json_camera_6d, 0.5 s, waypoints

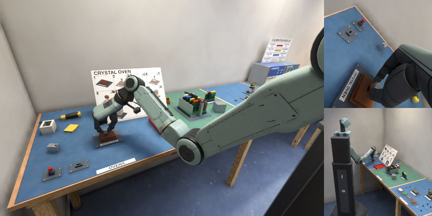R -268 102 701, -22 77 60, -89 9 -45, 5, tips 20 39 148, 21 72 150, 8 54 76, -14 52 67. Base. Camera 483, 6 -89 -46
{"arm": {"position": [-0.268, 0.102, 0.701], "rotation": [0.395, 0.637, -0.662, -0.891, 0.090, -0.445], "gripper": 0.005, "thumb": [0.020, 0.039, 0.148], "index": [0.021, 0.072, 0.150], "middle": [0.008, 0.054, 0.076], "ring": [-0.014, 0.052, 0.067]}, "base": [0.000, 0.000, 0.000]}

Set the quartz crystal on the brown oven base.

{"arm": {"position": [-0.268, 0.105, 0.703], "rotation": [0.396, 0.631, -0.667, -0.891, 0.087, -0.446], "gripper": 0.000, "thumb": [0.020, 0.048, 0.146], "index": [0.023, 0.064, 0.147], "middle": [0.008, 0.053, 0.077], "ring": [-0.014, 0.052, 0.067]}, "base": [0.000, 0.000, 0.000]}
